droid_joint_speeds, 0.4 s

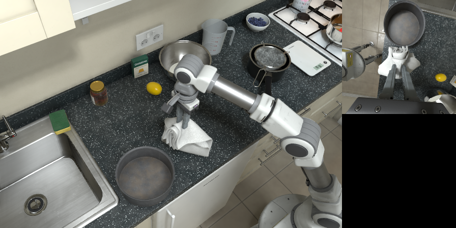R joints -32 30 -5 50 2 100 112, 490 261 254, 0 0 -100, 99 10 0, 15. Torso joints 193. Camera 76 655 1059, 46 -38 -80, -59 -81 5

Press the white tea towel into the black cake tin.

[-0.11, 0.08, -0.03, -0.14, 0.01, 0.06, 0.37, 0.90, 0.000]
